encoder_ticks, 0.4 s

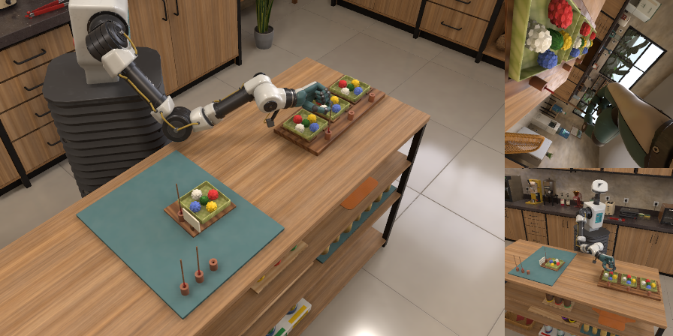R joints 37 21 90 31 -42 -94, 719 -385 153, 84 -51 -19, 51 86 -5, 0, tips 18 37 106, 20 51 108, 7 45 64, -10 42 58, -21 41 52. Torso joints 256. Base. Camera 262 -1537 1095, 12 70 -71, 99 -17 0
2473,2290,3069,2399,1573,976,0,18,37,106,20,51,108,7,45,64,-10,42,58,-21,41,52,256,0,0,2048

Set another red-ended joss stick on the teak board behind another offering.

2478,2293,3077,2397,1561,983,13,17,27,106,17,66,108,7,44,70,-10,41,60,-20,39,55,256,0,0,2048
